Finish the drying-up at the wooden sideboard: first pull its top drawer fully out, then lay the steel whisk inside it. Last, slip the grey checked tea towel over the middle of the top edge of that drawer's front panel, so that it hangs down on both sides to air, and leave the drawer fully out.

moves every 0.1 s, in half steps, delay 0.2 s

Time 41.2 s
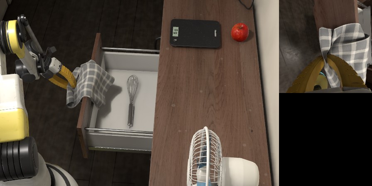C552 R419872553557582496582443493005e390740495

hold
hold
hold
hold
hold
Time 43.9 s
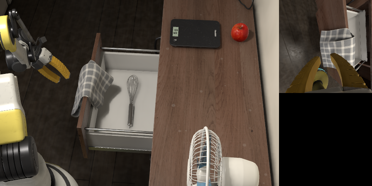C552 R408853554552585495585448493036e389724485

R498406501502500525500
R498414501503500523500
R500426500503500521500
R500444500503500516500
R501464502502500510500
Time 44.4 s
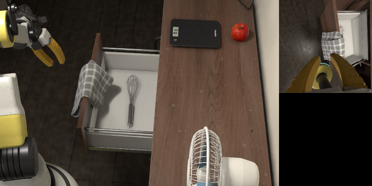C552 R407829554532595497594468492036e396707469

hold
hold
hold
R500500500
hold
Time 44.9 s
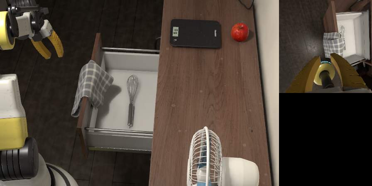C552 R407823554526596497596474492036e397704465

hold
hold
hold
hold
hold
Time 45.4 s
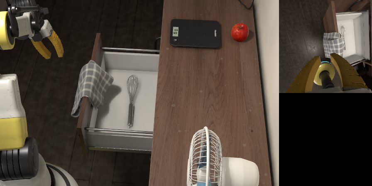C552 R407823554526596498596474492036e397704465

hold
hold
hold
hold
hold
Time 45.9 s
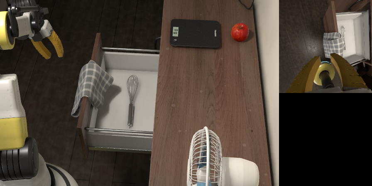C552 R407823554526596498596474492036e397704465

done
